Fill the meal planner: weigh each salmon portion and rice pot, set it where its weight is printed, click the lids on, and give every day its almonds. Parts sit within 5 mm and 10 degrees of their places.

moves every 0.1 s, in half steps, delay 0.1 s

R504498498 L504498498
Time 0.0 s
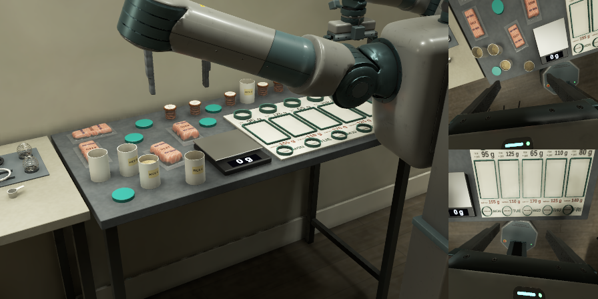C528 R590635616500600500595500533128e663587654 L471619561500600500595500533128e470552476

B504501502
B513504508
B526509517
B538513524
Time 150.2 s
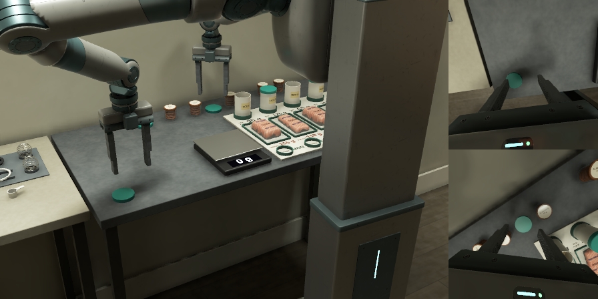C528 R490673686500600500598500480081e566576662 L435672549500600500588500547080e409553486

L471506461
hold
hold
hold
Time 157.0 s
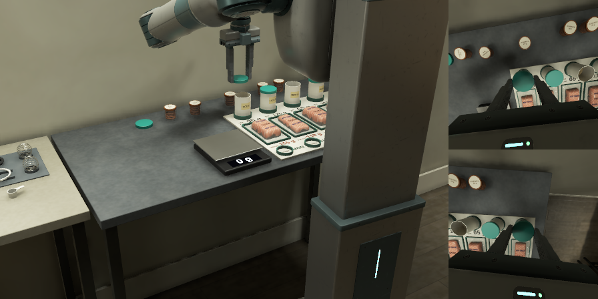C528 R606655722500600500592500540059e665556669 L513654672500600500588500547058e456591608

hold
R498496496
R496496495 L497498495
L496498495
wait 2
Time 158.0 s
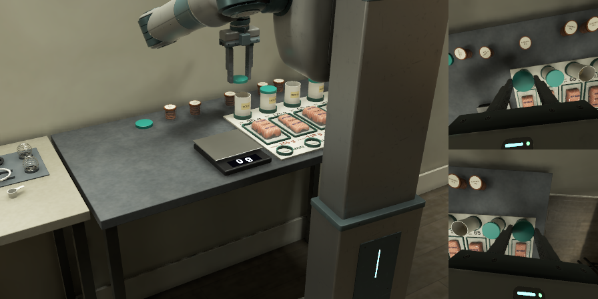C528 R606655722500600501592500540059e666556668 L513655671499600501588500547058e456592607

R510524464509500505500 L515526466509500505500
R511530466509500505500 L515532466509500505500
R509534472509500505500 L511534473509500505500
R505530482509500505500 L507532481509500505500
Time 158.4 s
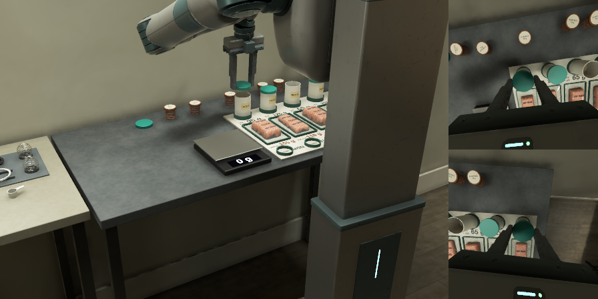C528 R607660717497600506592500540059e672558665 L515660666497600506588500547058e455596605

R502526490511500504500 L502526490509500505500
R499520494 L498520496508500503500
R498516496505500502500 L496516497
R497510499501500502500 L497512499500500500500
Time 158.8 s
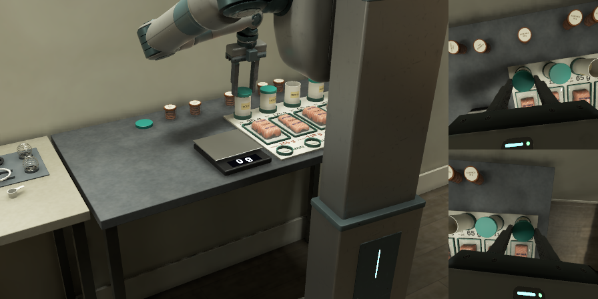C528 R608664716496599511592500540059e673560664 L516664666494599510588500548058e455599603

R496506502497500499500 L496508502497500499500
R496506502489500496500 L496506502491500495500
R498506501483500492500 L498506501485500492500
R497504499483500492500 L499504498485500492500
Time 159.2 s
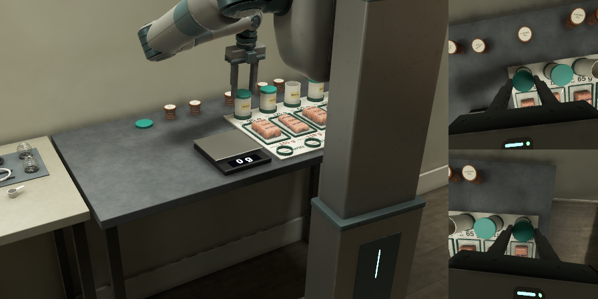C528 R607666717497600506592500540059e670561665 L515666666497600506588500547058e456599603

R498502496486500493500 L498504496488500493500
L500502496491500495500
R500498496496500497510 L500500496496500497511
hold
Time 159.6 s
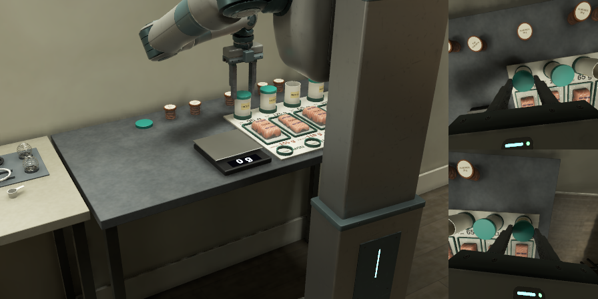C528 R607666717500600500592500540069e667562667 L515667666500600500588500547067e457599604

R500498496500500500500
hold
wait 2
R499494498 L499496498
R499488498 L499490498e502488508
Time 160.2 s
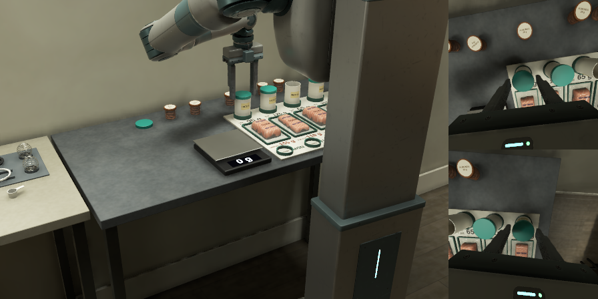C528 R608667717500600500592500540069e667562667 L515667666500600500588500548069e457599604

R499482498 L497482499
R499480498 L497480499
R498480496 L498482496
L498486496
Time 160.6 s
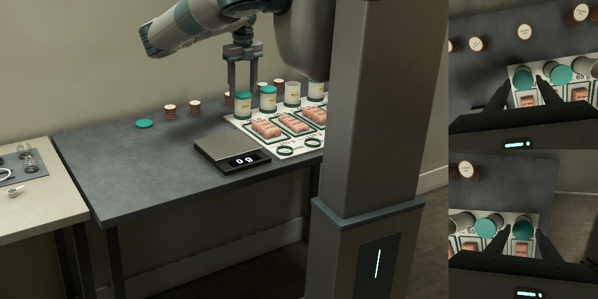C528 R608664717500600500592500540069e668560667 L515664666500600500588500548069e456597605

hold
hold
R499496498
R499496498500500500467 L499498498500500500467
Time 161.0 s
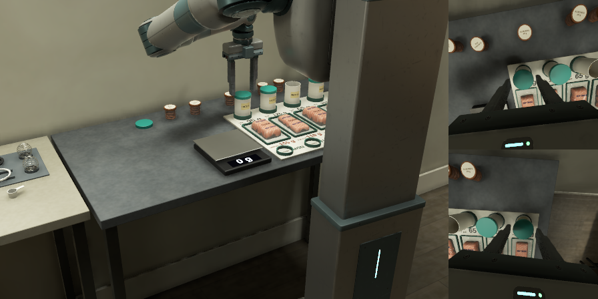C528 R607663717500600500592500540069e668560667 L515663666500600500588500548069e456596605

hold
hold
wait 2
L498500496
R498504496 L498504496
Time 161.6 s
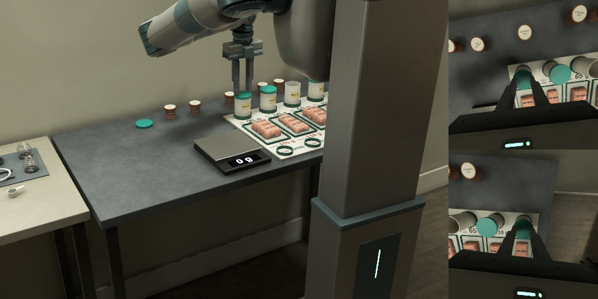C528 R607663717500600500592500540036e668560667 L515663666500600500588500548036e456596605

R498510496 L498510496
R500516496 L499516498
R499520498 L499522498
R501526497 L499528498
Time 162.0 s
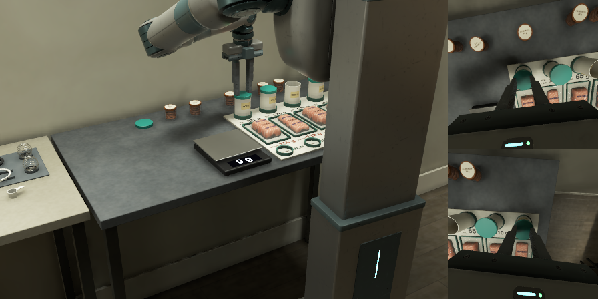C528 R607664717500600500592500540036e667561667 L515664666500600500588500548036e456597605

R499534498 L499536498
R501538497 L499540498
hold
hold
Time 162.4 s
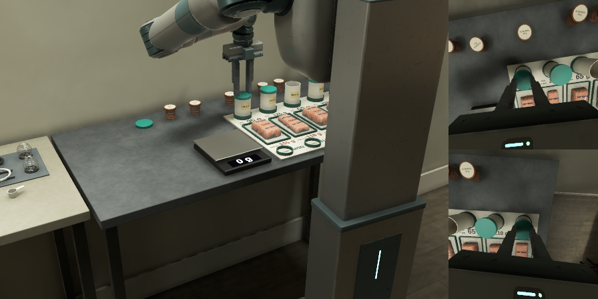C528 R607665717500600501592500540036e666562668 L515665666500600501588500547036e457597605

hold
R501516497 L499522498
R501496497 L498502496
R498470496e510480498 L498476496
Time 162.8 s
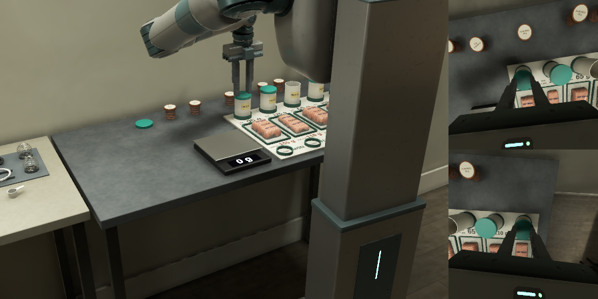C528 R607665717500600500592500540036e666562667 L515665666500600500588500547036e457597605

R492444497e505468502 L494452496
R466434498502502499500 L477440493
R436442495502504499510 L454446486502500499507
R401470500500510500500 L418470481500500500500
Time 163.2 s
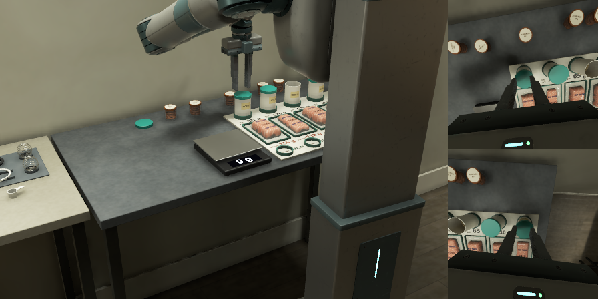C528 R605658718500600500592500539038e667558667 L513658667500600500588500548037e455595605

R373492506500514500512 L390490483500500500514e432480459
R360510512500520500500 L372506487e428482450
R356520512500522500506 L368514487500500500515
R357524509500524500500 L366520483
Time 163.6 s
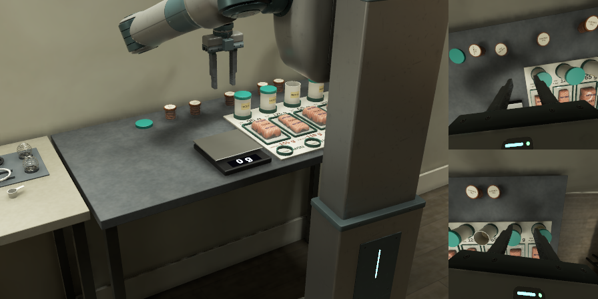C528 R582657719500600500596500530064e649559675 L493657664500600500588500548073e441591596

R360528508500526500500 L370522481500500500507
R360530508503526501500 L369526479
R360532508503524501500 L370528481
R361534510503522501500 L368532482
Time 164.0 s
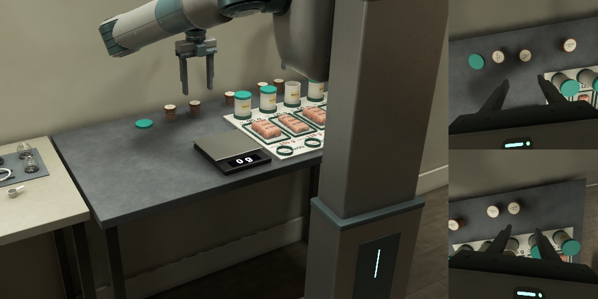C528 R559662720500600499599500516064e627564678 L472661661500600500588500547080e431591586

R367534509501518502500 L369532484e460492452
R391530507501514502500 L371532483e464490457
R418522503 L373532482
R453512502503504501500 L375532483
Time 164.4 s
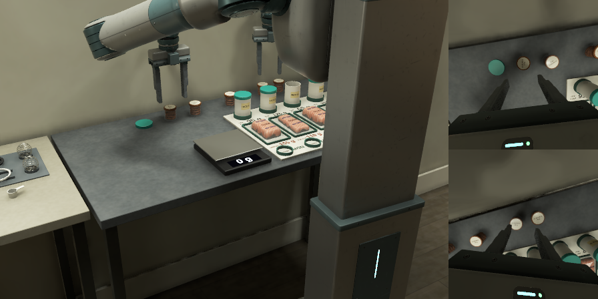C528 R539667722500600499600500507064e606570677 L450667658501600500588500547080e425589577

L382532484
L404526488
L427520490
L458510495
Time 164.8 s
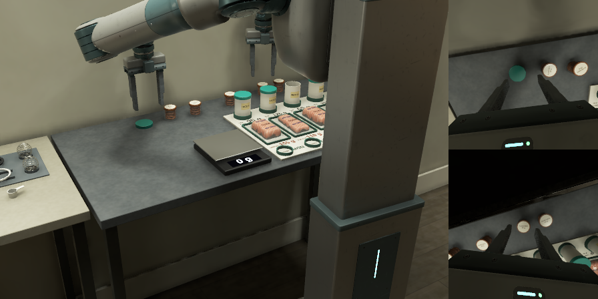C528 R536668722500600500600500506064e603571676 L434672656501600500588499547080e422589573

L480504496
hold
hold
hold
hold
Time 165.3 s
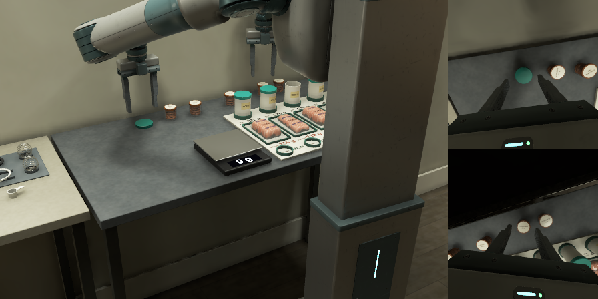C528 R536668722500600500600500506064e603571676 L430673656500600500588500548080e421590572

hold
L504498500
R504498498
L504496500
hold
R504498498
